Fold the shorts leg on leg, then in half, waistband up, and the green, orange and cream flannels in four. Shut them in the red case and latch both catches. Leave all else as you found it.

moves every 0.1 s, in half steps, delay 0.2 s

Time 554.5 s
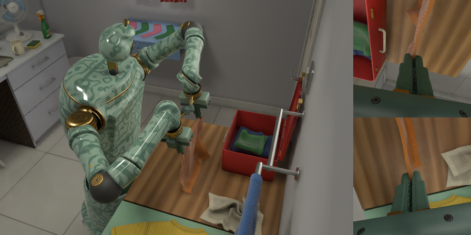C538 R496707462518596521592491462003e441681401 L515702509518597518409509540003e511637570

R463528514503500509500 L461528515503500509500
R463532514503500509500 L463532514504500511500
R463536514504500511500 L463534514504500511500
R463538514504500511500 L461538515505500509500
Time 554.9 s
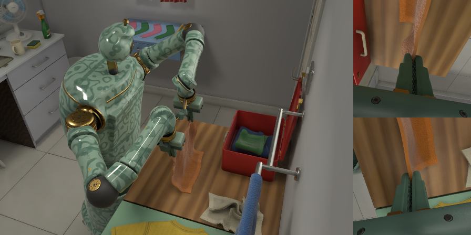C538 R488714465511597523593499462003e439684400 L506708512510597520408502540003e513639570

R461540515503500509500 L461542515505500509500
R465540514505500509500 L465542514504500511500
R470540512505500509500 L468540513504500511500
R478536509503500509500 L476536510503500509500
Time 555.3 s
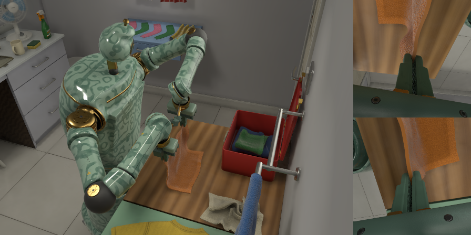C538 R480722469503597526592507462003e436689399 L498717515503597524409494540003e516645569

R485532505503500509500 L485532505503500509500
R496528501503500509500 L496528501503500509500
R506524498503500509500 L506524498503500509500
R515520495503500509500 L515520495503500508500
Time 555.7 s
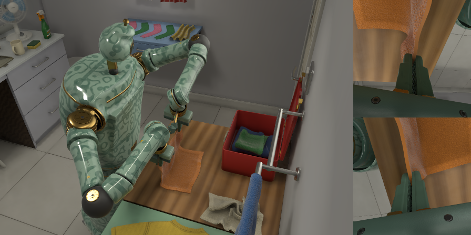C538 R475731470497596529592515463003e434694399 L493726517496596526409485540003e519651567

R521518493504500507500 L521520493503500508500
R522518491504500507500 L523518492503500508500
R524518490503500508500 L525520492503500508500
R528522491503500508500 L526524489503500508500
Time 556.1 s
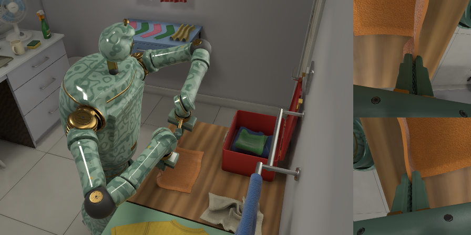C538 R478736469490594532590522463003e435697400 L496731516489595528411478539003e520656566

R530526490503500508500 L528526489503500508500
R530528488502500506500 L530528490502500506500
R530526488502500506500 L530526490501500504500
R524520490 L525522492501500504500
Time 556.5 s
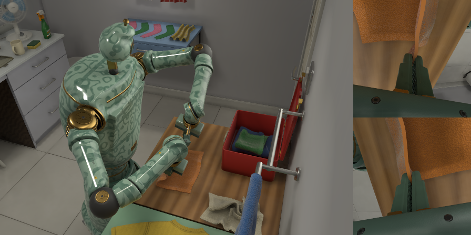C538 R484741467484593534589529464003e438699401 L502736513483594531412472538003e521660564

R517514494501500504500 L516514492501500504500
R508506497 L508506497
hold
R498498501 L498500501500500500500
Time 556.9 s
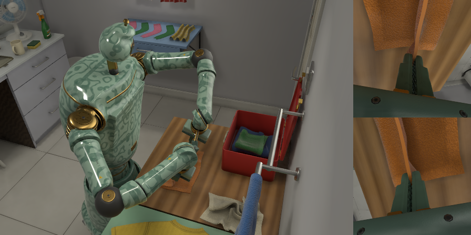C538 R490746465480592535588532465003e442700403 L508741511480593532413468538003e521664561

hold
R500500500 L500500500
R504502499 L504502499499500498500
R508506497499500498500 L508508497498500494500
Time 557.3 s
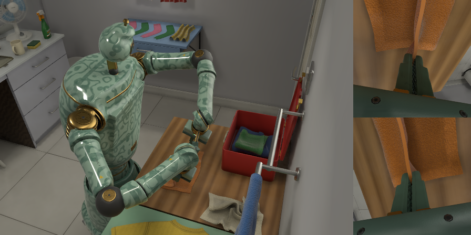C538 R490747465480592535588533464003e442700403 L508742511480593532413468538003e521665561

R515512493499500496500 L515516493497500491500
R522516491499500496500 L520524491496500489500
R526518489499500496500 L523528488496500487500
R527520487498500494500 L525530487494500487500
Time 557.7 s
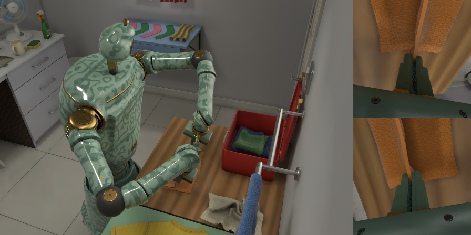C538 R492748464481592534588531464003e442700404 L510744510484594531412472538003e521665561

R525520487 L524528490494500489500
R522518491499500496500e509514508 L522524491496500489500
R517512494499500496500 L516518492496502489500
R513508494499500496500 L509512495495500491500
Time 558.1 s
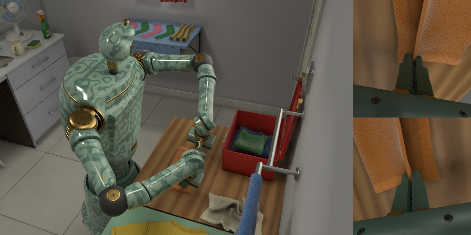C538 R498753461484593534589528464003e444702405 L516750508492596527410481539003e521668559

L504504499
L500500500499500498500
hold
hold
